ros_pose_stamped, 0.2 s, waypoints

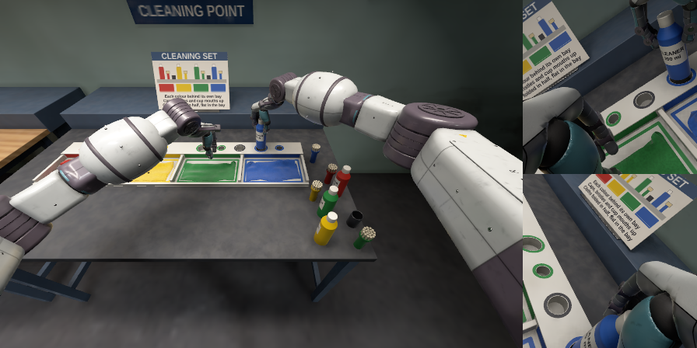R 969 1 152, 0 0 -100, 82 57 0, 42, tips 21 27 153, 30 89 154, 6 89 154. L 818 210 135, 0 0 -100, -100 0 0, 19, tips 21 -38 154, 30 -78 155, 6 -78 155. Base. Head 0 46. Camera 201 0 634, 70 0 -72, 0 -100 0
right_pose: {position: {x: 0.9694, y: 0.0009, z: 0.1516}, orientation: {x: -0.465, y: -0.885, z: 0.000, w: 0.000}}
right_gripper: {position: 0.0419}
right_thumb: {thumb_x: 0.0214, thumb_y: 0.0269, thumb_z: 0.1526}
right_index: {index_x: 0.0298, index_y: 0.0893, index_z: 0.1545}
right_middle: {middle_x: 0.0057, middle_y: 0.0890, middle_z: 0.1541}
left_pose: {position: {x: 0.8179, y: 0.2102, z: 0.1350}, orientation: {x: 0.709, y: -0.706, z: 0.001, w: 0.002}}
left_gripper: {position: 0.0194}
left_thumb: {thumb_x: 0.0212, thumb_y: -0.0382, thumb_z: 0.1535}
left_index: {index_x: 0.0295, index_y: -0.0778, index_z: 0.1547}
left_middle: {middle_x: 0.0058, middle_y: -0.0782, middle_z: 0.1546}
base: {forward: 0.0000, left: 0.0000, turn_left: 0.000}
head: {pan: -0.001, tilt: 0.799}

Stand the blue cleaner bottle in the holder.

right_pose: {position: {x: 0.9693, y: 0.0010, z: 0.1466}, orientation: {x: -0.465, y: -0.885, z: -0.003, w: 0.003}}
right_gripper: {position: 0.0272}
right_thumb: {thumb_x: 0.0225, thumb_y: 0.0418, thumb_z: 0.1498}
right_index: {index_x: 0.0293, index_y: 0.0778, index_z: 0.1522}
right_middle: {middle_x: 0.0060, middle_y: 0.0837, middle_z: 0.1527}
left_pose: {position: {x: 0.8177, y: 0.2103, z: 0.1350}, orientation: {x: 0.709, y: -0.705, z: 0.001, w: 0.002}}
left_thumb: {thumb_x: 0.0212, thumb_y: -0.0383, thumb_z: 0.1536}
left_index: {index_x: 0.0295, index_y: -0.0780, index_z: 0.1547}
left_middle: {middle_x: 0.0059, middle_y: -0.0778, middle_z: 0.1545}
base: {forward: 0.0000, left: 0.0001, turn_left: 0.000}
head: {pan: 0.001, tilt: 0.799}
